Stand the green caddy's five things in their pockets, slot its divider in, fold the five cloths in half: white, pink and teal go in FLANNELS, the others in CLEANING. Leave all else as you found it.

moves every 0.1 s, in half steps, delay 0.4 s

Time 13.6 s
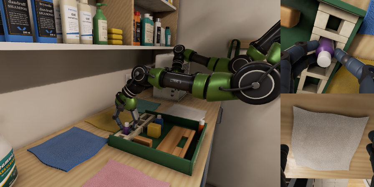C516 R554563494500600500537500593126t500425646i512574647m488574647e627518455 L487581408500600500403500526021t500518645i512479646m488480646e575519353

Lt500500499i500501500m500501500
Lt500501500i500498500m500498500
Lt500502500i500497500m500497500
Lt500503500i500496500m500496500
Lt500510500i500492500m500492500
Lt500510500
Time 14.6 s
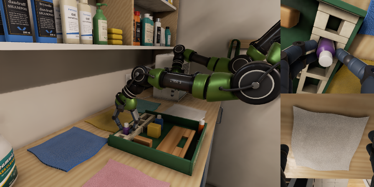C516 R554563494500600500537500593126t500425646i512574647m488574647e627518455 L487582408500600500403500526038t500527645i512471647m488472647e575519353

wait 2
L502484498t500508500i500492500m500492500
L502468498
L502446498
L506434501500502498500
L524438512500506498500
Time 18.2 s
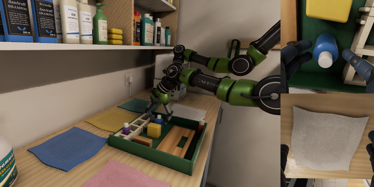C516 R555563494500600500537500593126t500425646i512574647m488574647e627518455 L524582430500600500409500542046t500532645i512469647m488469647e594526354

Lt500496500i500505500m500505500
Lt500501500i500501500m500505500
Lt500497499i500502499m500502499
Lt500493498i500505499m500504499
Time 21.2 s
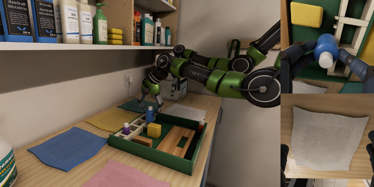C516 R554563494500600500537500593126t500425646i512574647m488574647e627518455 L511571429500600500409500542031t500524645i512476647m488476647e586522358

L452504463
L456506465
L465510471
L476514479
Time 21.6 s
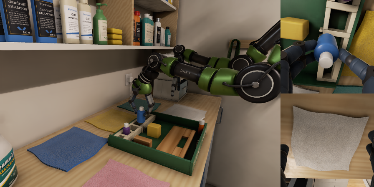C516 R555563494500600500537500593126t500425646i512574647m488574647e627518455 L500571424500600500409500542031t500524645i512476647m488476647e580519358

L488514486
L495508493
hold
hold
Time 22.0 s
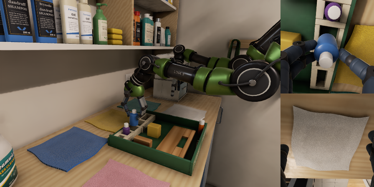C516 R554563494500600500537500593126t500425646i512574647m488574647e627518455 L494573420500600500409500542031t500524645i512476647m488476647e577518357

hold
L504500497
hold
L504504497
L504506497498500500500
L504510497
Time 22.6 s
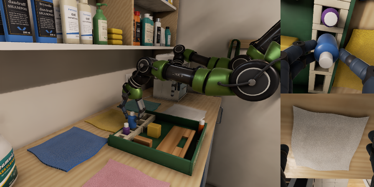C516 R555563494500600500537500593126t500425646i512574647m488574647e627518455 L493574419500600500409500542031t500524645i512476647m488476647e577518357

L504510497
L502512498
L502512498
L502512498
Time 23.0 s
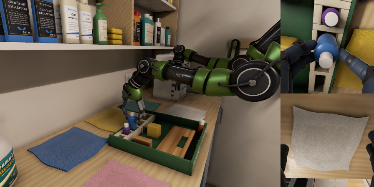C516 R555563494500600500537500593126t500425646i512574647m488574647e627518455 L493575419500600500409500542031t500524645i512476647m488476647e577518357

L502512498
L502512498
L502512498
L502512498
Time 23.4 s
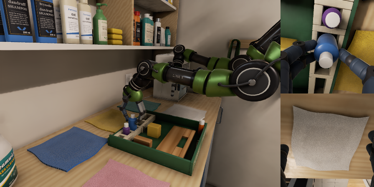C516 R554563494500600500537500593126t500425646i512574647m488574647e627518455 L494577419500600499409501542031t500524645i512476647m488476647e577518357

L502510498
L502508498
L502506498
hold
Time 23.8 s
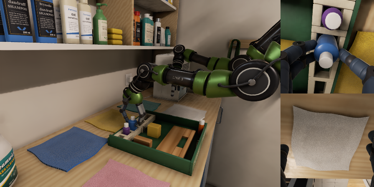C516 R554563494500600500537500593126t500425646i512574647m488574647e627518455 L494580419500600499409501542031t500524645i512476647m488476647e577518357

hold
hold
Lt500493498i500506498m500506498
Lt500498499i500502499m500502499
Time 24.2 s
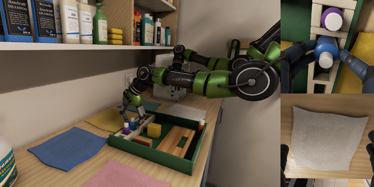C516 R554563494500600500537500593126t500425646i512574647m488574647e627518455 L494582419500600499409500542031t500524645i512476647m488476647e577518357

Lt500501500i500499500m500499500
Lt500502500i500498500m500498500
Lt500503500i500497500m500497500
L502500498t500504500i500496500m500496500
Lt500509500i500492500m500491500
hold
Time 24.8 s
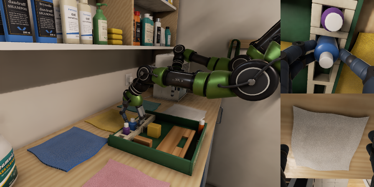C516 R554563494500600500537500593126t500425646i512574647m488574647e627518455 L494582419500600499409500542034t500526645i512475646m488475647e577518357

hold
Li500497500
hold
hold
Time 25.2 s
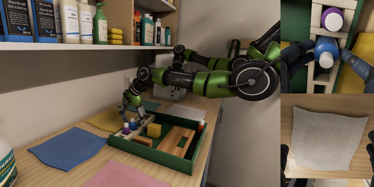C516 R555563494500600500537500593126t500425646i512574647m488574647e627518455 L494582419500600499409500542049t500534645i512468646m488468647e577518357

L502484498
L502468498
L502448498502500502500
L502440498502498502500
L504446497502488500500
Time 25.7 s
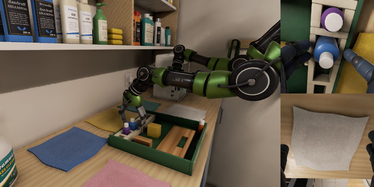C516 R555563494500600500537500593126t500425646i512574647m488574647e627518455 L494582419500600499409500542053t500536645i512465646m488466647e577518357

L506460497500476500500
L510478496500464500500
L512488496500460500500
L517492495500458500500
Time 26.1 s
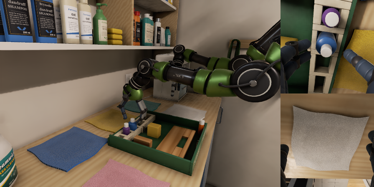C516 R555563494500600500537500593126t500425646i512574647m488574647e627518455 L494572419500600500408499539053t500536645i512465646m488466647e577518356

L521494495500458500500
L525494494500456500500
L527496492500456500500
L529496491500456500500
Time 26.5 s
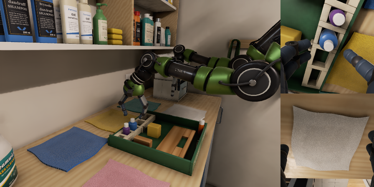C516 R554563494500600500537500593126t500425646i512574647m488574647e627518455 L496570418500600500402500517053t500536645i512465646m488466647e578518358

L531496493500458500500
L531496493500458500500
L529496493500458500500
L529498493500458500500
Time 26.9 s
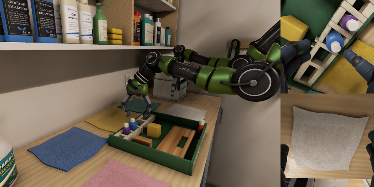C516 R555563494500600500537500593126t500425646i512574647m488574647e627518455 L499569418499600501400499495053t500536645i512465646m488466647e580519359

L529498491500456500500
L529498491498456500500
L529500491498458500500
L531502493500458498500
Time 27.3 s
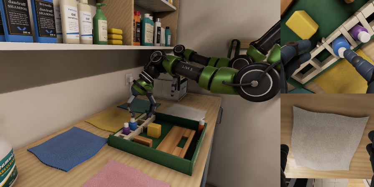C516 R555563494500600500537500593126t500425646i512574647m488574647e627518455 L504569417499600501404499471053t500536645i512465646m488466647e582519360

L533504491500458498500
L533506491500456500500
L533510491500458500500
L531514493500458500500
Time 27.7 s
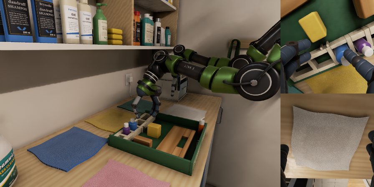C516 R555563494500600500537500593126t500425646i512574647m488574647e627518455 L510569416499600500417499445053t500536645i512465646m488466647e583519361

L529516493500458498500
L523518494500456498500
L517520493500458500500
L509532494500470500500
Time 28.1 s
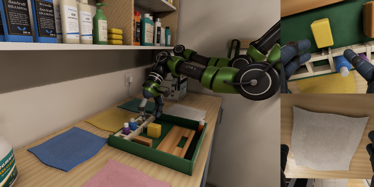C516 R555563494500600500537500593126t500425646i512574647m488574647e627518455 L514571414499600500431499428053t500536645i512465646m488466647e584519362

L505544495500482500500
L504546497
L502538498
L502522498
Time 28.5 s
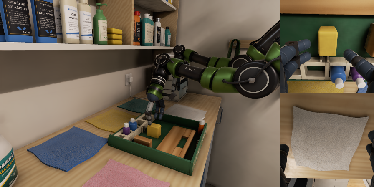C516 R555563494500600500537500593126t500425646i512574647m488574647e627518455 L517575414499600500450499414053t500536645i512465646m488466647e583518363

hold
hold
hold
Lt500496500i500504500m500504500
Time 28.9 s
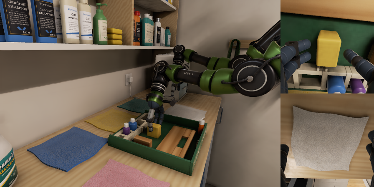C516 R555563494500600500537500593126t500425646i512574647m488574647e627518455 L518582414500600500452499412053t500536645i512465646m488466647e583517364

Li500505500m500505500
Lt500495500m500505500
Lt500496500i500505500m500505500
Lt500496500i500505500m500505500
Lt500496500i500505500m500505500
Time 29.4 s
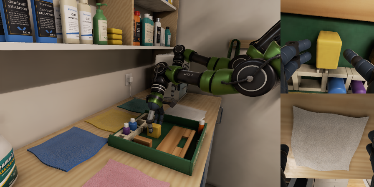C516 R555563494500600500537500593126t500425646i512574647m488574647e627518455 L518582414500600500452500412048t500533645i512467647m488468647e583517364

Lt500496500i500505500m500505500
Lt500496500i500505500m500505500
Lt500496500i500505500m500505500
Lt500501500i500505500m500501500
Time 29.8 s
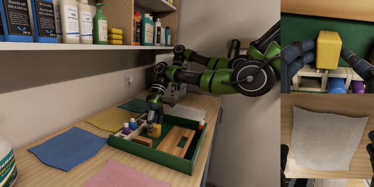C516 R555563494500600500537500593126t500425646i512574647m488574647e627518455 L518582414500600500452499412038t500529645i512473646m488474647e583517364

Lt500497499i500502499m500503499
Lt500493498i500505498m500506498
Lt500488497i500507498m500508498
Li500507498m500508498
hold
Li500508498m500509497
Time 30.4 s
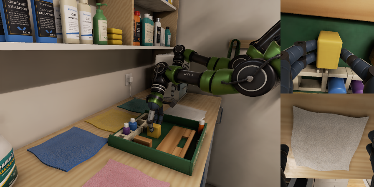C516 R555563494500600500537500593126t500425646i512574647m488574647e627518455 L518582414500600500452499412032t500526645i512477646m488477647e583517364

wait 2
L500488498500506500500
L500474500500512500500
L498460502500520500500
L499456504500528500500
L497462507500536500500
L497472507500540500500
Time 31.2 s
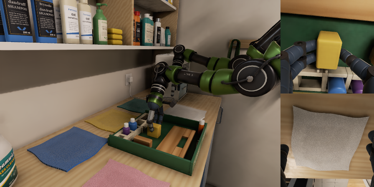C516 R554563494500600500537500593126t500425646i512574647m488574647e627518455 L517581414500600500450499413031t500526645i512477646m488477646e583518364

L496482511500542500500
L494486513500542500500
L492488515500544500500
L492488515500544502500
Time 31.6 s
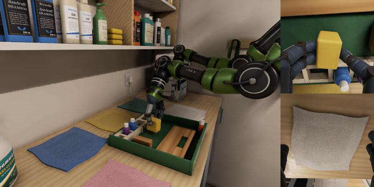C516 R555563494500600500537500593126t500425646i512574647m488574647e627518455 L517575415500600500435499424031t500526645i512477646m488477646e585519363

L492490515502544502500
L493492517502544502500
L491494518502544500500
L489494518500544500500
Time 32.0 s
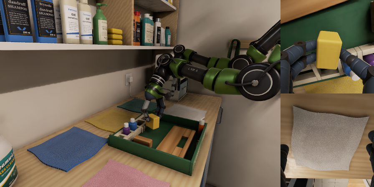C516 R554563494500600500537500593126t500425646i512574647m488574647e627518455 L515572418499600499416499446031t500526645i512477646m488477646e586520362

L486494516500542500500
L486494516500542500500
L486496516502542502500
L486496516502544502500
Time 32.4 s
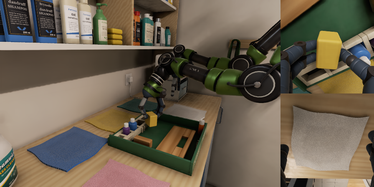C516 R555563494500600500537500593126t500425646i512574647m488574647e627518455 L514572421500600500406500466031t500526645i512477646m488477646e586521361

L484498515500544502500
L480498515500544500500
L478498516500544500500
L477500518502544500500
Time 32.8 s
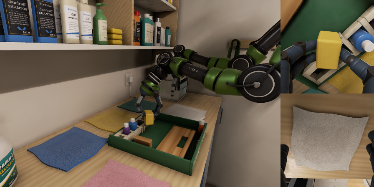C516 R554563494500600500537500593126t500425646i512574647m488574647e627518455 L511571425499600500400499490031t500526645i512477646m488477646e586521360

L477502518502542500500
L474502516502542500500
L474502514500540500500
L476504512500536502500
